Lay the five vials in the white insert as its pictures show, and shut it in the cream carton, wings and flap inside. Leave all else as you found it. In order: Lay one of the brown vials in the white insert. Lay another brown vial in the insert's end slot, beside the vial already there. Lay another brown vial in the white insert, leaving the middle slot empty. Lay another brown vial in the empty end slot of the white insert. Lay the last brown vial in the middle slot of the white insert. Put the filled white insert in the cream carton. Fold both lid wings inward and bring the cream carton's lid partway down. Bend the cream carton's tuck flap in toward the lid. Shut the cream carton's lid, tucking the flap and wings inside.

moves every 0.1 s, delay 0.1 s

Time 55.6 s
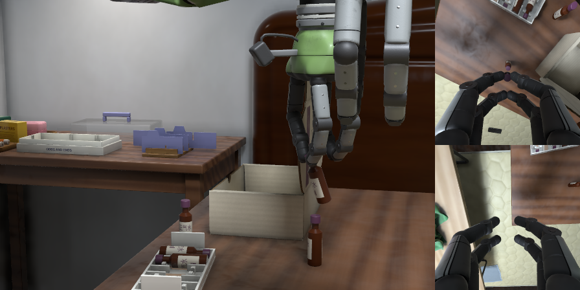C509 R532511391500600500526500597023t518480647i518519646m482519646r482480646e460456420 L526532458510600502477501597007t518511646i518488646m482494644r482506644e463476509

L441506483504516479500t500489495m500510495
L440512484503516480500r500490495
L442514482501514481500i500516493
L445517479500513482500
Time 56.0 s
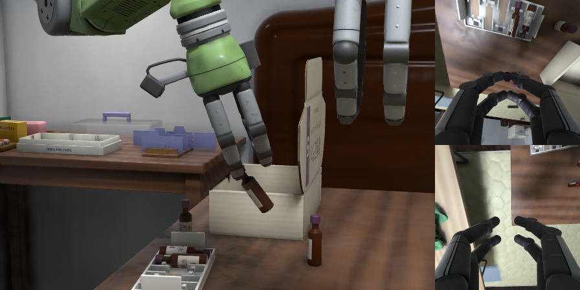C509 R532510391500600500526500597023t518480647i518519646m482519646r482480646e461456420 L503535450539592500498500600006t518511646i518488646m482494644r482505644e442487517

L448518477499511483500t500493497i500511496m500505498r500495498
L456519479499509486500t500494498i500509497m500503499r500497499
L466520483499506490500t500496499i500507498m500501500r500499500
L480517490499504494500i500507497
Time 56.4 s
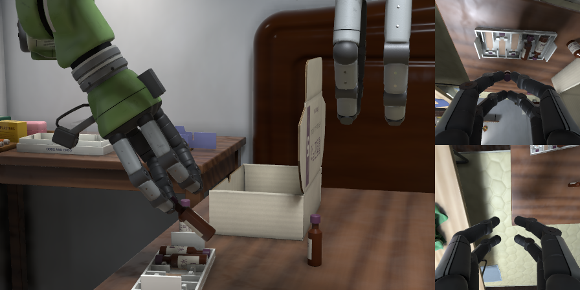C509 R532511391500600500526500597023t518480647i518519646m482519646r482480646e461456420 L486543441557582494511500599008t518511647i518488647m482493644r482506644e433491520

L490512496m500501499r500499499
L497506500t500496498i500506498
Li500505498m500500499r500500499
L499499501
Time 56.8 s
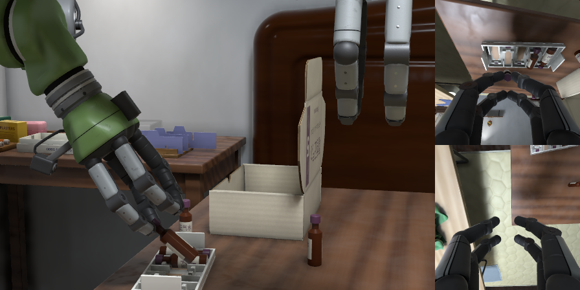C509 R532511391500600500526500597023t518480647i518519646m482519646r482480646e461456420 L484546439558581493513500599008t518512647i518487647m482493644r482507644e432492520

Lt500495498i500507498m500502500r500499500
L499500501i500509496m500503499r500497499
L499504501t500494498m500504499r500496499
L499509501
